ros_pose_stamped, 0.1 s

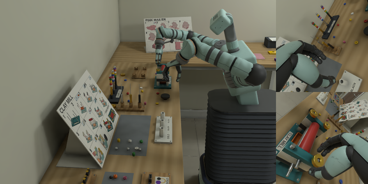R 536 -171 123, 0 0 -100, 21 98 0, 37, tips 13 14 104, 20 63 105, 6 64 105. L 452 360 228, 0 0 -100, -90 43 0, 40, tips 12 -13 104, 20 -66 105, 5 -66 105. Base. Camera 468 1680 783, 10 -90 -43, -99 -10 -2
right_pose: {position: {x: 0.5359, y: -0.1709, z: 0.1230}, orientation: {x: 0.108, y: 0.994, z: 0.002, w: 0.002}}
right_gripper: {position: 0.0367}
right_thumb: {thumb_x: 0.0126, thumb_y: 0.0143, thumb_z: 0.1041}
right_index: {index_x: 0.0202, index_y: 0.0635, index_z: 0.1053}
right_middle: {middle_x: 0.0058, middle_y: 0.0639, middle_z: 0.1052}
left_pose: {position: {x: 0.4521, y: 0.3598, z: 0.2277}, orientation: {x: -0.536, y: 0.844, z: 0.002, w: 0.001}}
left_gripper: {position: 0.0403}
left_thumb: {thumb_x: 0.0125, thumb_y: -0.0130, thumb_z: 0.1042}
left_index: {index_x: 0.0198, index_y: -0.0658, index_z: 0.1047}
left_middle: {middle_x: 0.0050, middle_y: -0.0659, middle_z: 0.1051}
base: {forward: 0.0000, left: 0.0000, turn_left: 0.000}

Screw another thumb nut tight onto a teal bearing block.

right_pose: {position: {x: 0.5352, y: -0.1712, z: 0.1235}, orientation: {x: 0.128, y: 0.992, z: 0.001, w: 0.002}}
right_gripper: {position: 0.0365}
right_thumb: {thumb_x: 0.0128, thumb_y: 0.0144, thumb_z: 0.1041}
right_index: {index_x: 0.0203, index_y: 0.0633, index_z: 0.1053}
right_middle: {middle_x: 0.0056, middle_y: 0.0643, middle_z: 0.1045}
left_pose: {position: {x: 0.4519, y: 0.3601, z: 0.2277}, orientation: {x: -0.536, y: 0.844, z: 0.002, w: 0.000}}
left_gripper: {position: 0.0399}
left_thumb: {thumb_x: 0.0126, thumb_y: -0.0128, thumb_z: 0.1040}
left_index: {index_x: 0.0197, index_y: -0.0662, index_z: 0.1047}
left_middle: {middle_x: 0.0050, middle_y: -0.0661, middle_z: 0.1051}
base: {forward: 0.0001, left: -0.0001, turn_left: 0.000}
